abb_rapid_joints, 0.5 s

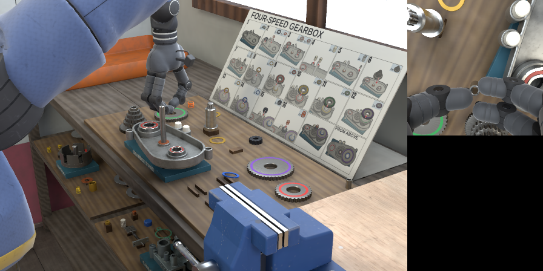R joints 120 18 -120 110 -62 19 2, 695 -3 82, 1 0 -100, -100 4 -1, 2, tips 0 -14 159, 15 12 161, -15 8 159. Torso joints 549. Base. Camera -299 -922 597, 71 58 -40, 62 -78 -2
MoveAbsJ [120.2,17.9,-119.7,110.4,-61.8,19.5,2.1], vmax, fine, tool0;
g_MoveTo 2.4;
Set_thumb [0.0,-14.5,158.8];
Set_index [15.2,12.3,160.6];
Set_middle [-15.2,8.5,158.9];
Set_torso [549.3];
Set_base [0.0,0.0,0.0];

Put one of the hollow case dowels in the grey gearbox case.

MoveAbsJ [123.1,16.5,-116.0,124.5,-59.6,17.5,-6.2], vmax, fine, tool0;
g_MoveTo 0.0;
Set_thumb [0.0,-11.9,157.5];
Set_index [15.2,8.4,159.2];
Set_middle [-15.2,8.0,159.0];
